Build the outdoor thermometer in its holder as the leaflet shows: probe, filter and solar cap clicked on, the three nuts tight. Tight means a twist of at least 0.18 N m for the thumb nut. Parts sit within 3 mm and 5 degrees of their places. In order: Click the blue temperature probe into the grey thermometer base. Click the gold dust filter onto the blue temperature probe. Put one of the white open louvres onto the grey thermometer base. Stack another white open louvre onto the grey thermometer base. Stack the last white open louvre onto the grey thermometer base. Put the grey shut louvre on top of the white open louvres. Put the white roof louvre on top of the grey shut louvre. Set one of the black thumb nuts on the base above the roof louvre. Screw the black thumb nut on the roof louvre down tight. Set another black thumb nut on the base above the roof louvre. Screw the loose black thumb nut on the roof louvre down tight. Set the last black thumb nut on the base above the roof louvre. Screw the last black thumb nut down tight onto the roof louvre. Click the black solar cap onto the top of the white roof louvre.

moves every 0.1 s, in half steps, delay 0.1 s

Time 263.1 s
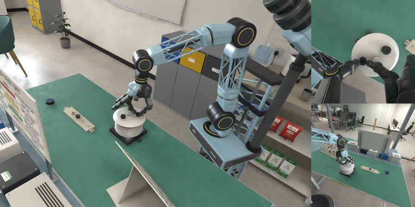C535 R498670472500600501406500535017t500479676i530621660m500519678r470622659e605566500

R500504500500580500500
R500504500500582500500
R500502500498582500500
R500504500500580500500
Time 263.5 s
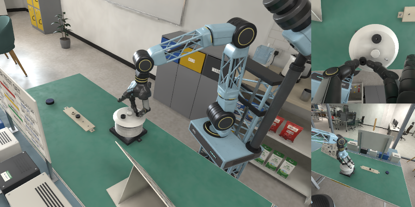C535 R498670472500600501443500582017t500478676i530621660m500519678r470622659e605566500

R502504500500580500500t500501500
R502504500500582500500
R500502500500582500500
R500504500500580500500
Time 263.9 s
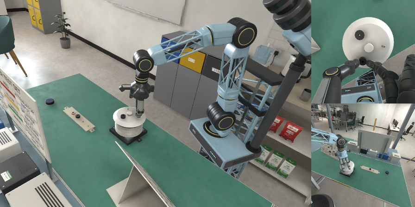C535 R499670472500600500500500600017t500478676i530621660m500519678r470622659e605566500

R500504500500580500500
R502502500500582500500t500502500
R500504500500582500500
R500504500500570500500
